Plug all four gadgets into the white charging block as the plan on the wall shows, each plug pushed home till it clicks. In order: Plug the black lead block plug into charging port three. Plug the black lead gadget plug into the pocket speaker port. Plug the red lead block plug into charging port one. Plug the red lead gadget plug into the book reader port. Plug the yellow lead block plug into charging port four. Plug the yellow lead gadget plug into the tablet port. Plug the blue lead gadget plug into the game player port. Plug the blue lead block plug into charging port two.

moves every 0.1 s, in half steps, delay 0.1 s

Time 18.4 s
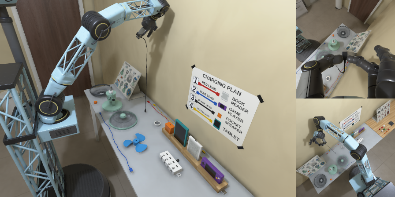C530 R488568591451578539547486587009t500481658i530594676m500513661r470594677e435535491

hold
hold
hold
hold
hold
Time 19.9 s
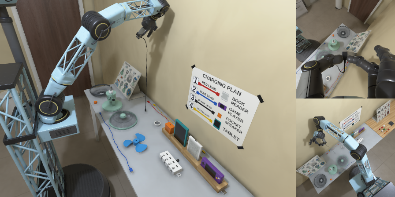C530 R488568591451578539547486587009t500481658i530594676m500513661r470594677e435535491

hold
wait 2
Rt500509495i500501500m500486491
hold
R502500500
R514506499
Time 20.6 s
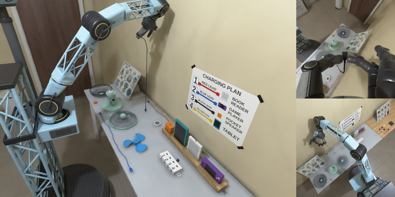C530 R488568591451578539547486587009t500481658i530595676m500513661r470594677e435535491

R529512500
R539516500
R537516500
R527524492
R519534482
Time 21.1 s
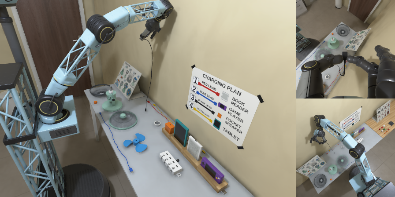C530 R496571591451578539547486587009t500481658i530595676m500513661r470594677e441541493

R510544471
R505548464
R500550453m500485491r500501500
R498550443t500511494m500482489
R500550434t500513493m500479487
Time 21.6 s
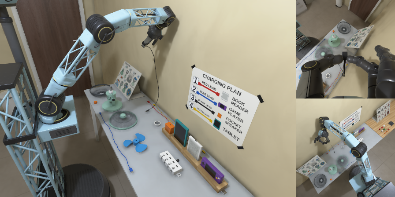C530 R498584581451578539547486587009t500481658i530595676m500513661r470595676e438536484

R502552430t500515491m500477484
R501552428t500516490m500475482
R501552428t500518489m500472480
R501552428
R501554428
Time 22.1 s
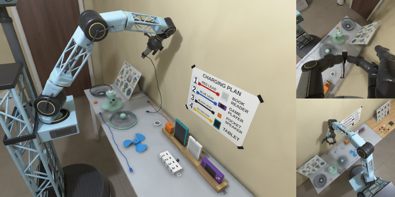C530 R498599562451578540547486587009t500481658i530595676m500513661r470595677e434532473

R503556428
R505560427
R509566427t500517489i500499500m500474481r500499500
R509568427t500515491m500476484
R511572426t500515490
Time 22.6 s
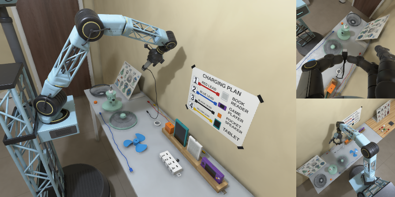C530 R499615543451578540547486587009t500481658i530594676m500513661r470594677e434531465

R515576425t500517489m500473481
R517580427
R518580429
R515580427499500496500t500518488m500472480
R517580425501498494500i500501500
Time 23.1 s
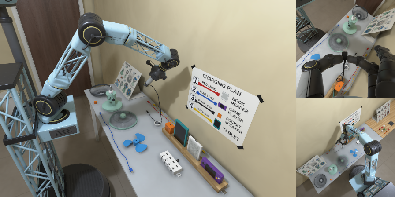C530 R503637523451578539547486587009t500481658i530594676m500513661r470594677e439536457

R515580425503496487500
R513580428504494479500
R508572431506492470500
R507566435507490464500
R506560440506490462500
